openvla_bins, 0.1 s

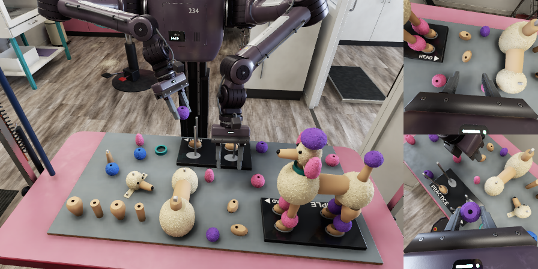R -66 -73 877, 37 88 30, -67 47 -58, 41. L 83 92 801, -2 98 22, -100 -3 4, 51. Base. Camera 703, 0 -77 -63

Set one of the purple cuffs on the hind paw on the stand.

151 124 126 128 114 116 63 131 148 123 127 146 143 119 128 128 128
